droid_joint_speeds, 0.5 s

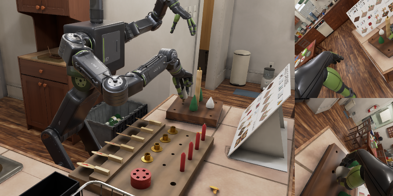R joints 68 25 -67 106 67 -68 -18, 465 29 91, 31 -3 -95, 6 100 -1, 28, tips 15 23 124, 24 67 125, 6 67 126, -10 42 56, -22 42 51. L joints 120 83 -71 125 96 -100 42, 340 341 321, 0 0 -100, -100 0 0, 96, tips 15 12 123, 21 -106 124, 4 -106 125, -13 -107 122, -28 -104 102. Torso joints 459. Base. Camera 813 -1186 563, -37 85 -37, 91 41 3

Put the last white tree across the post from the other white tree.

[-0.04, -0.01, -0.02, -0.02, -0.04, 0.04, -0.02, 0.86, 0.000, 0.000, 0.000, 0.000, 0.000, 0.000, 0.000, 0.000, 0.000, 0.000, 0.000, 0.000, 0.000, 0.000, 0.000, 0.00, 0.00, 0.00, 0.00, 0.00, 0.00, 0.00, 0.00, 0.000, 0.000, 0.000, 0.000, 0.000, 0.000, 0.000, 0.000, 0.000, 0.000, 0.000, 0.000, 0.000, 0.000, 0.000, 0.000, 0.000, 0.000, 0.000]
